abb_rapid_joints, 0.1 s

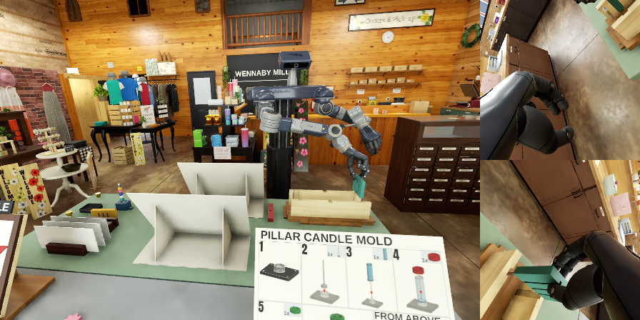R joints 14 85 -100 79 58 -43 7, 586 44 1041, 37 -18 -91, 42 91 -1, 10, tips 15 32 124, 24 58 125, 7 57 126, -11 43 56, -22 42 51. L joints 73 68 -84 127 41 -83 23, 438 271 1098, 10 33 -94, -95 30 0, 24, tips 15 -27 124, 24 -66 125, 6 -66 125, -10 -40 66, -21 -39 60. Torso joints 698. Base. Camera 1339 -761 1446, -91 28 -30, 31 95 -3
T_ROB_R: MoveAbsJ [14.4,84.9,-100.4,78.8,58.1,-43.4,6.7], vmax, fine, tool0;
T_ROB_R: g_MoveTo 9.9;
T_ROB_R: Set_thumb [15.2,32.2,124.4];
T_ROB_R: Set_index [24.1,57.7,125.1];
T_ROB_R: Set_middle [6.8,56.6,125.6];
T_ROB_R: Set_ring [-10.5,42.7,56.3];
T_ROB_R: Set_little [-22.0,41.9,50.9];
T_ROB_L: MoveAbsJ [73.1,68.5,-84.3,126.6,41.3,-82.8,23.0], vmax, fine, tool0;
T_ROB_L: g_MoveTo 24.0;
T_ROB_L: Set_thumb [15.2,-26.9,124.0];
T_ROB_L: Set_index [23.7,-65.9,125.2];
T_ROB_L: Set_middle [6.2,-66.0,124.8];
T_ROB_L: Set_ring [-10.0,-40.3,66.3];
T_ROB_L: Set_little [-21.3,-38.5,60.0];
Set_torso [697.9];
Set_base [0.0,0.0,0.0];

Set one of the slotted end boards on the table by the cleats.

T_ROB_R: MoveAbsJ [14.3,84.9,-100.4,78.7,58.2,-43.4,6.6], vmax, fine, tool0;
T_ROB_R: g_MoveTo 0.0;
T_ROB_R: Set_thumb [16.2,40.2,122.3];
T_ROB_R: Set_index [23.7,56.0,124.5];
T_ROB_R: Set_middle [6.0,50.2,122.6];
T_ROB_R: Set_ring [-10.3,42.5,56.4];
T_ROB_R: Set_little [-21.4,41.5,51.0];
T_ROB_L: g_MoveTo 24.5;
T_ROB_L: Set_thumb [15.3,-26.9,124.0];
T_ROB_L: Set_index [23.6,-66.4,125.9];
T_ROB_L: Set_ring [-10.1,-40.8,66.0];
T_ROB_L: Set_little [-20.8,-38.6,59.4];
Set_base [0.0,0.1,0.0];
